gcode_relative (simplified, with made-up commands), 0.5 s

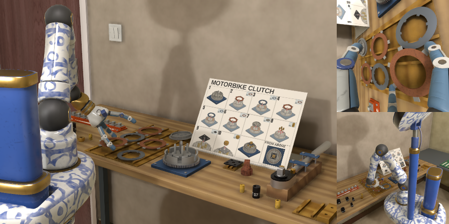R 424 -94 65, 24 -69 -69, -24 65 -73, 142, tips 0 -78 148, 71 38 147, -71 38 147. Base. Camera -1280 -765 693, 92 25 -28, 26 -96 0

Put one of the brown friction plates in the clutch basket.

G91 G1 X-22.9 Y-76.5 Z60.5 A0.5 B0.0 C-3.5 S128.0
